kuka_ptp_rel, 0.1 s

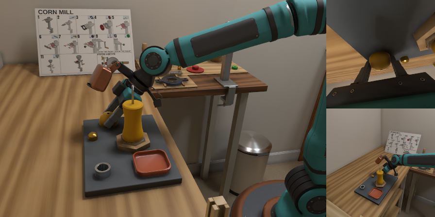R joints 10 -2 114 22 31 -33, 749 -83 39, 64 8 -77, -12 99 0, 54. Camera 697 670 454, -13 -88 -45, -99 13 4

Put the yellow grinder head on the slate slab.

GRIP(68.4)
